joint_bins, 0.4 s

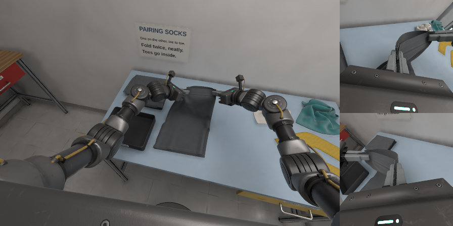R joints 36 18 -21 68 -47 -20 37, 713 -146 1033, 62 59 -51, 63 -77 -12, 5. L joints 38 2 -21 59 -39 -26 24, 715 5 1018, 58 -63 -51, -68 -73 12, 5. Torso joints 940. Base. Head 8 54. Camera 121 10 1627, 58 8 -81, 14 -99 0

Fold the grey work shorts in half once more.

118 137 127 159 124 123 125 3 117 137 124 162 121 120 126 10 128 128 128 128 128 128
